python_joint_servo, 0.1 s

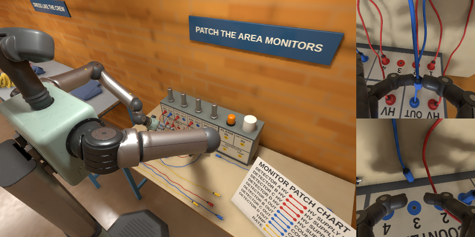R joints 69 34 -121 78 -13 -24 34, 643 -206 60, 54 13 -83, -6 99 12, 21, tips 0 -20 129, 23 106 126, 0 19 130, -23 102 129. L joints 83 16 -125 100 -45 -47 78, 559 58 153, 57 -4 -82, -1 100 -5, 8, tips 0 17 129, 23 -86 142, 0 -8 132, -23 -87 141. Torso joints 927. Base. Camera -61 -646 1071, 56 48 -68, 59 -80 -9
right.servo_j([1.212, 0.601, -2.113, 1.357, -0.229, -0.420, 0.595])
right.gripper.move(0.021)
right.move_thumb(0.000, -0.020, 0.129)
right.move_index(0.023, 0.106, 0.126)
right.move_middle(0.000, 0.019, 0.130)
right.move_ring(-0.023, 0.102, 0.129)
left.servo_j([1.456, 0.288, -2.180, 1.750, -0.780, -0.815, 1.364])
left.gripper.move(0.008)
left.move_thumb(0.000, 0.017, 0.129)
left.move_index(0.023, -0.086, 0.142)
left.move_middle(0.000, -0.008, 0.132)
left.move_ring(-0.023, -0.087, 0.141)
torso.move(0.927)
base.move(0.000, 0.000, 0.000)

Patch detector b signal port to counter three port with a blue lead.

right.servo_j([1.209, 0.607, -2.111, 1.369, -0.221, -0.434, 0.600])
right.move_index(0.023, 0.111, 0.117)
right.move_middle(0.000, 0.018, 0.130)
left.gripper.move(0.000)
left.move_thumb(0.000, 0.008, 0.123)
left.move_index(0.023, -0.088, 0.141)
left.move_middle(0.000, 0.007, 0.122)
left.move_ring(-0.023, -0.089, 0.141)
